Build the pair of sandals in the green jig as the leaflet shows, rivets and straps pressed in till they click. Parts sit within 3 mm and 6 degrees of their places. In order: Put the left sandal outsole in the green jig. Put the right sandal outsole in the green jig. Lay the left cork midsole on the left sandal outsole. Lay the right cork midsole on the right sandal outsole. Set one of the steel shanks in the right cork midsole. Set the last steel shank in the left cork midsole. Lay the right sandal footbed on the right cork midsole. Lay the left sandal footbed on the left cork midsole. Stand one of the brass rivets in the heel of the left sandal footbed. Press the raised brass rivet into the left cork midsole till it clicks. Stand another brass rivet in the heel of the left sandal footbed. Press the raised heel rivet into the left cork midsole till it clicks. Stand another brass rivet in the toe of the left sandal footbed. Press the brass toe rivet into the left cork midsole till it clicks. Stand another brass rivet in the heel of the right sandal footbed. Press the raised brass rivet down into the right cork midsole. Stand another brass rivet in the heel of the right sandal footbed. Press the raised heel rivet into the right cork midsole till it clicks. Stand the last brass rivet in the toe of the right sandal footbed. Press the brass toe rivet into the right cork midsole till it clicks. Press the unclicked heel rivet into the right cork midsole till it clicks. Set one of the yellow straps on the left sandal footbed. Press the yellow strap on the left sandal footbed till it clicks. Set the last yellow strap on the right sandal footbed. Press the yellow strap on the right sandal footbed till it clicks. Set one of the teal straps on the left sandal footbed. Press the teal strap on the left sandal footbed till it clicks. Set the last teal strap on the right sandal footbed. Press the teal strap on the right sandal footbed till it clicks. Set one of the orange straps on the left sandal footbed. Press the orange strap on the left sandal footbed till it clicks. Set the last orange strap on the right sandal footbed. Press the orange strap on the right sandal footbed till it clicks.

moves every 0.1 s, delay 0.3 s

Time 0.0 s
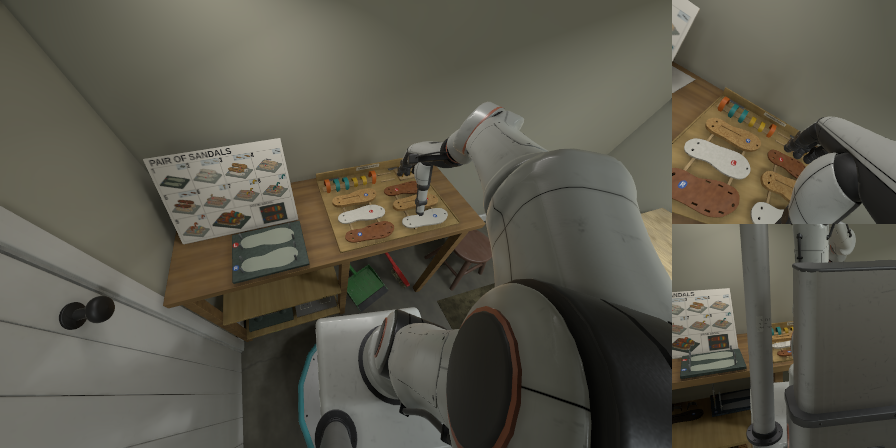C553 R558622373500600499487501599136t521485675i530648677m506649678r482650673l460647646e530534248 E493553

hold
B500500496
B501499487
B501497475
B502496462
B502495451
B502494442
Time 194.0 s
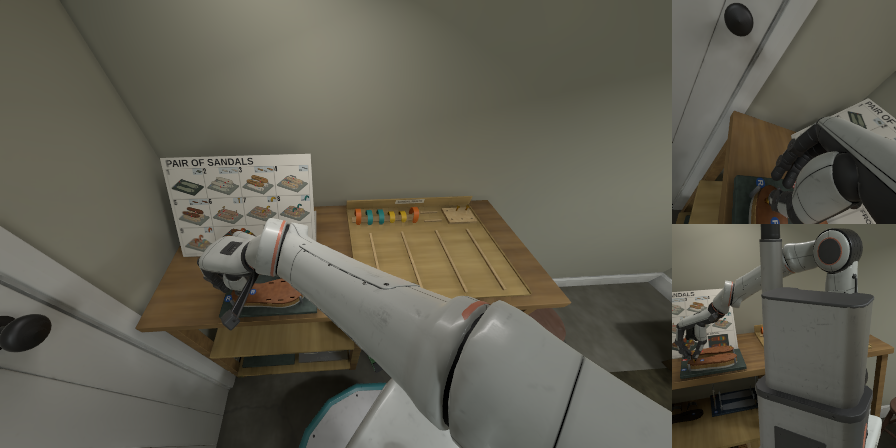C546 R440630318484598507411482542011t522551676i534584678m509584677r486557593l469555584e546534233 E543546

R496512500
R496512500
R496513500
R496515500t501501500
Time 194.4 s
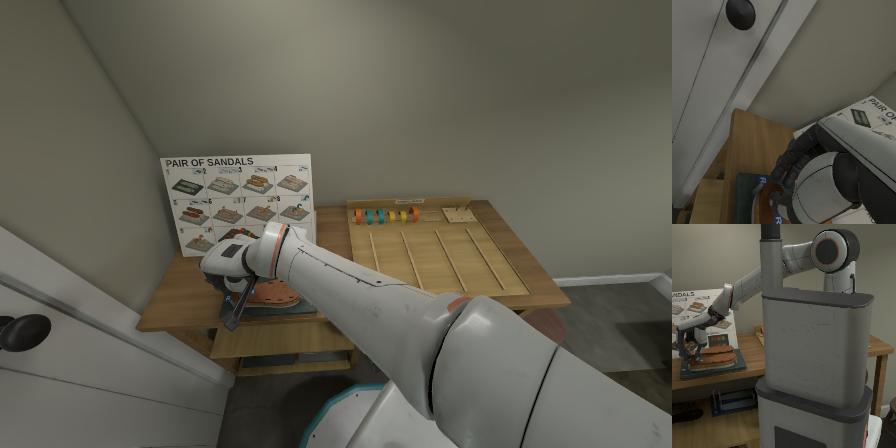C546 R439633318484599507411483542014t520548677i533584678m509584677r486557593l469555584e545534234 E543546

R497518499
R498521499t501503500
R498521498
R497521498t501503501
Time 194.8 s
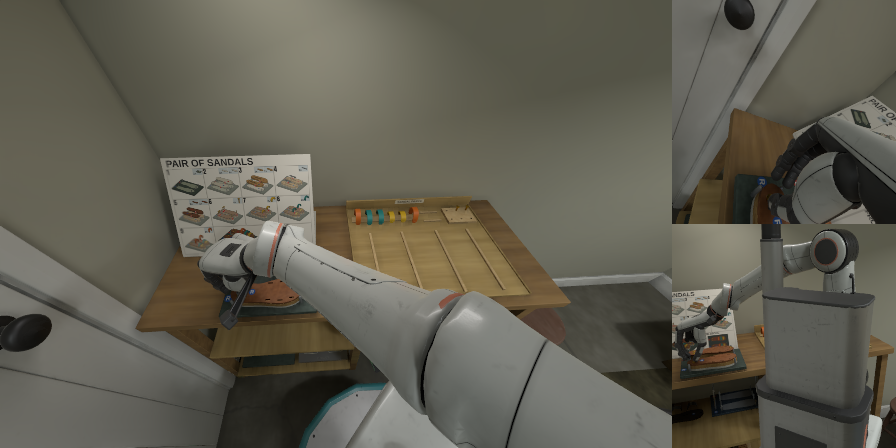C546 R438633319485599507411483542017t521546677i533584678m509584677r486557593l469555584e544535236 E543546

hold
hold
R497508499t502503500
R498496499
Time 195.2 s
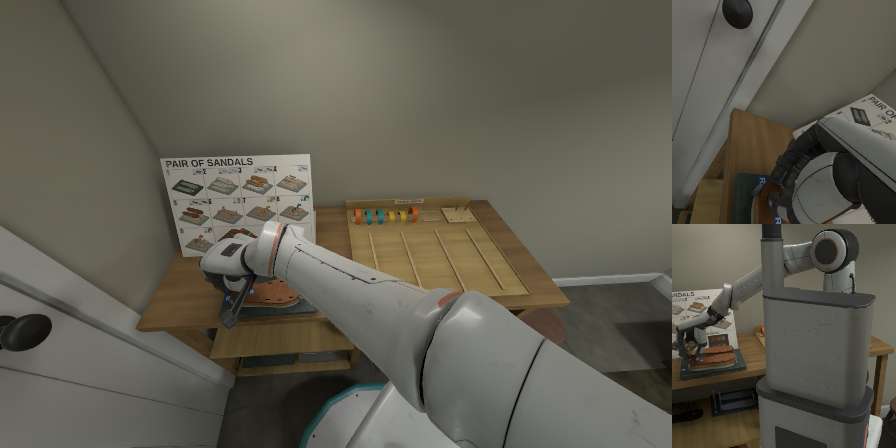C546 R438633319485599506411483543015t521548676i533584678m509584677r486557593l469555584e544535236 E543546

R501489501
R510487505
R522490509501501501500
R531495513501501500500t499499500
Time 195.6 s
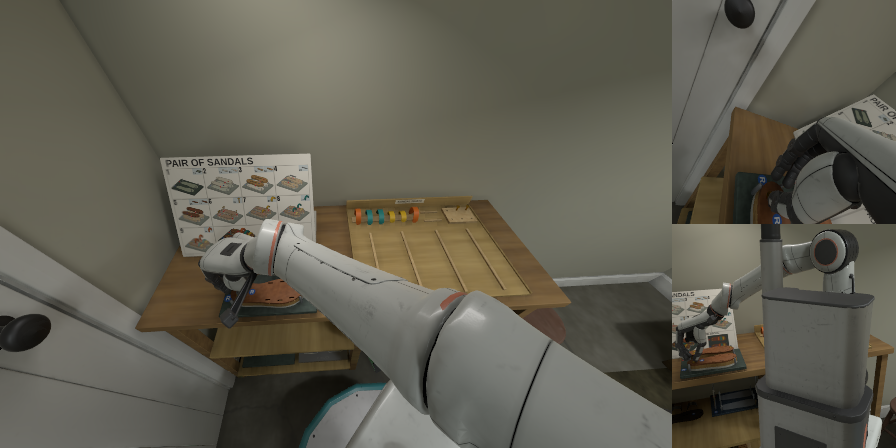C546 R439632318486599506410484542014t522549677i533584678m509584677r486557593l469555584e545534235 E543546

R539499518501500499500
R545500521501500498500
R548499523501500498500
R549500523501500497500
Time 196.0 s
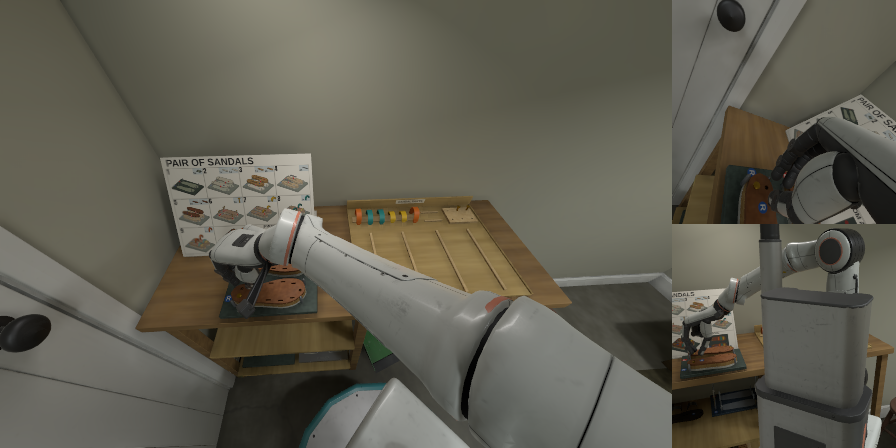C546 R447629322484598508411483542012t522550677i533584678m509584677r486557593l469555584e548534232 E543546

R550501523501500497500
R550501523501500497500
R550501524501501496500
R549501523501501496500
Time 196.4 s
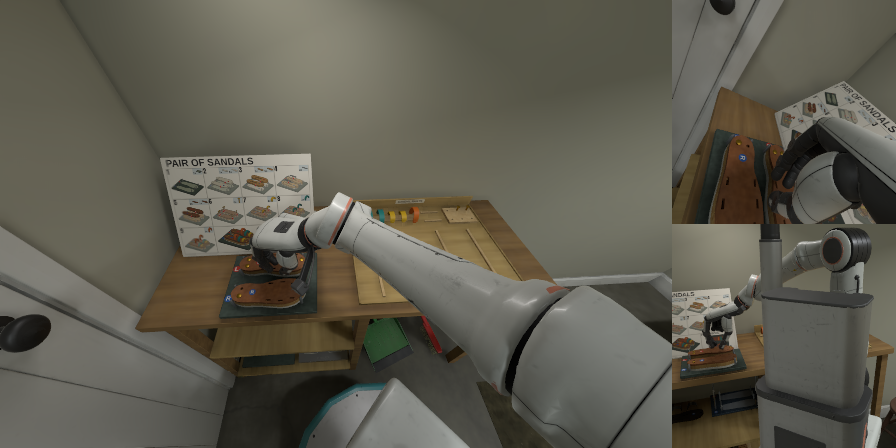C546 R467628332486599510411483542013t521549677i533584678m509584677r486557593l469555584e550534230 E543546

R550500523501500496500
R550500523501500496500
R550501523501501495500
R549501523501501495500
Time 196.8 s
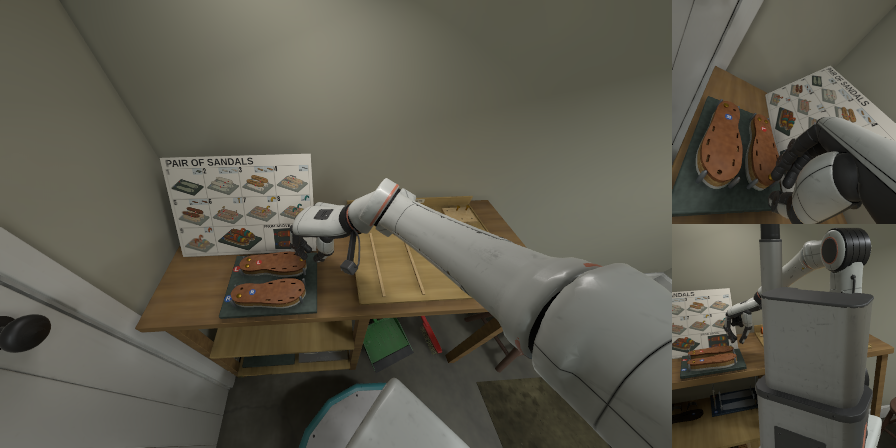C546 R488629343489599512410485542013t521549677i533584678m509584677r486557593l469555584e551534232 E543546

R550500523502500496500
R550500522502500496500
R549500523501501496500
R549500523501501496500
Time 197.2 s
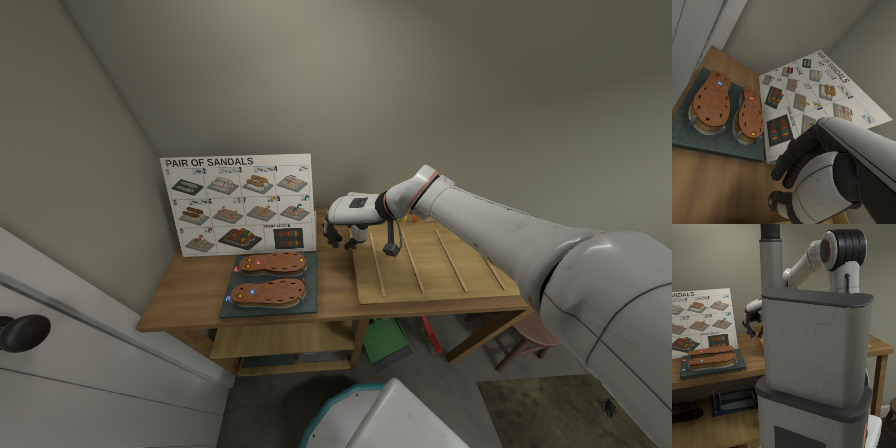C546 R512629355494599514410488542013t521549677i533584678m509584677r486557593l469555584e552535240 E543546

R549501523502501496500
R549500522502500496500
R548500522501500496500
R550500523502501496500
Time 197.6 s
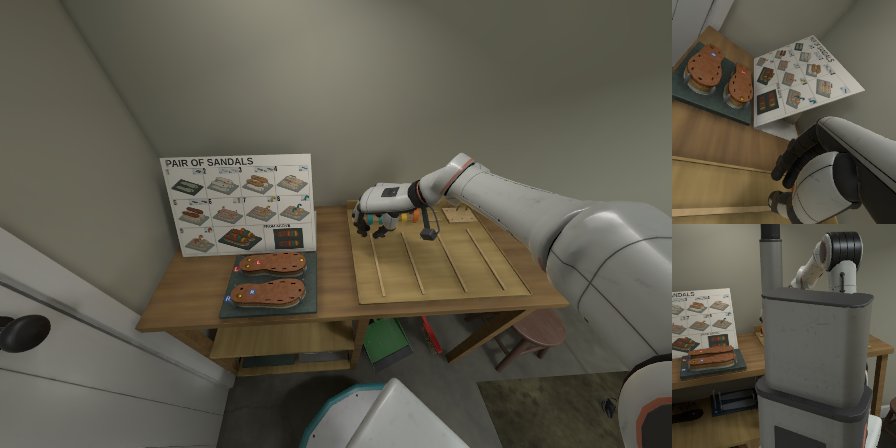C546 R531629364497599516410491542013t521549677i533584678m509584677r486557593l469555584e554536247 E543546

R550500522502501496500
R548499522502500496500
R547499522502500496500
R549500522502501497500
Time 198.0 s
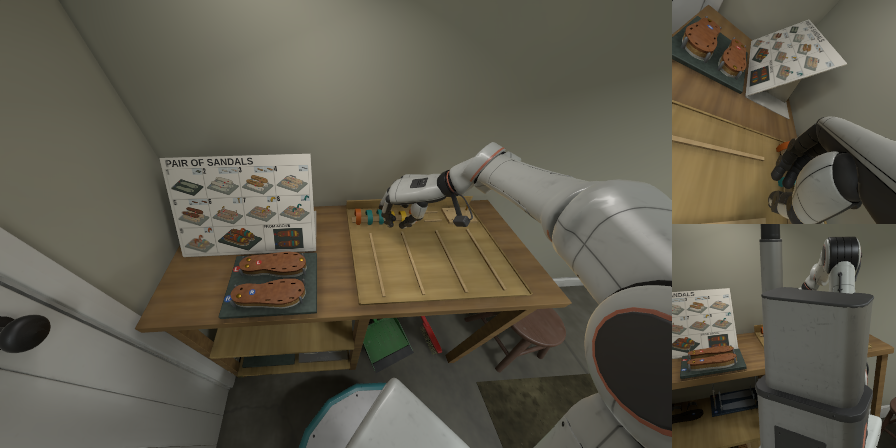C546 R553629375502598519409494542013t521549677i533584678m509584677r486557593l469555584e560540257 E543546

R548500522502501497500
R547499522501501497500
R547499522501501497500
R548499521502500497500
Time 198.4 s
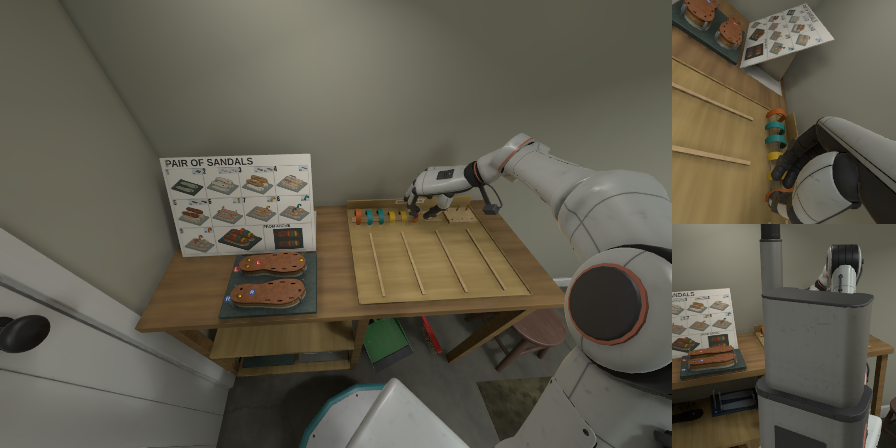C546 R574629385506598521409496542013t521549677i533584678m509584677r486557593l469555584e568546267 E543546

R547499521
R543500520502501498500
R537503517
R531505513
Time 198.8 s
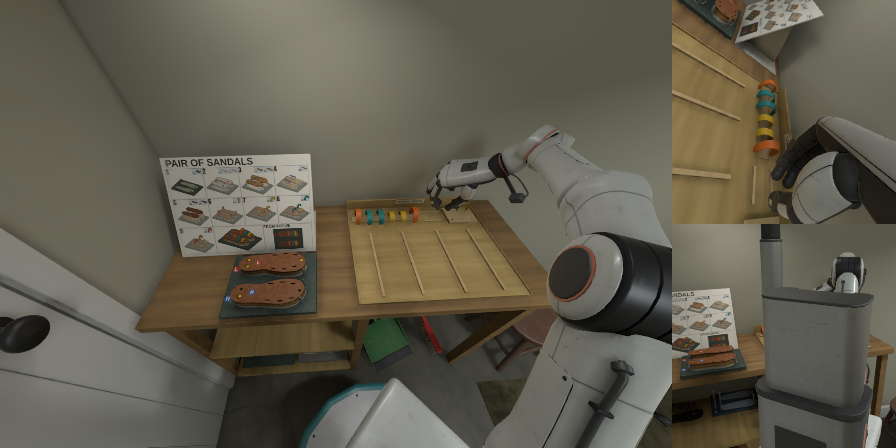C546 R595629396509597522409499542013t521549677i533584678m509584677r486557593l469555584e577556279 E543546

R520508509501500499500
R511511505
R504507502
R501501500501500499500
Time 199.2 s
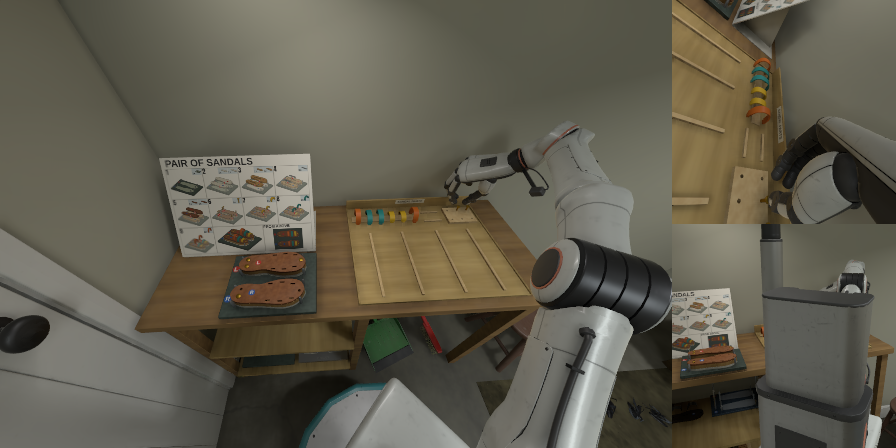C546 R612630404511597523410500543013t521549677i533584678m509584677r486557593l469555584e587571289 E543546

hold
hold
hold
hold
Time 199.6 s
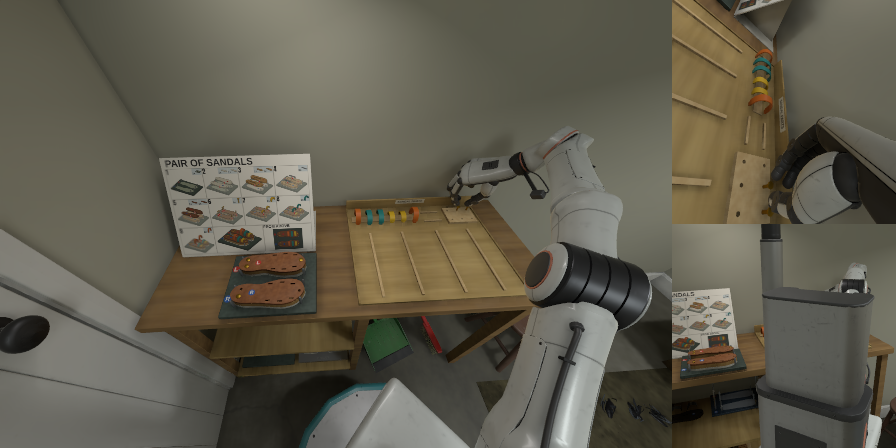C546 R615634406511597524410500543013t521549677i533584678m509584677r486557593l469555584e589575291 E543546

R499499498
R498499497
hold
hold
hold
